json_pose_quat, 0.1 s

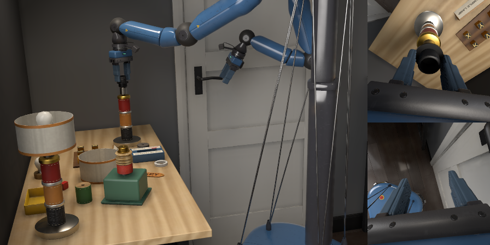R 374 -164 244, 49 9 -87, 49 -85 19, 68. L 710 229 303, 0 0 -100, 35 94 0, 45. Base. Camera -395 2027 659, 40 -88 -26, -91 -40 -4
{"right": {"position": [0.374, -0.164, 0.244], "rotation": [0.027, 0.927, 0.272, 0.257], "gripper": 0.068}, "left": {"position": [0.710, 0.229, 0.303], "rotation": [0.000, -0.178, -0.984, -0.002], "gripper": 0.045}, "base": [0.000, 0.000, 0.000]}

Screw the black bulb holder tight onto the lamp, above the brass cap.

{"left": {"position": [0.711, 0.229, 0.303], "rotation": [-0.001, 0.056, -0.998, 0.000]}}
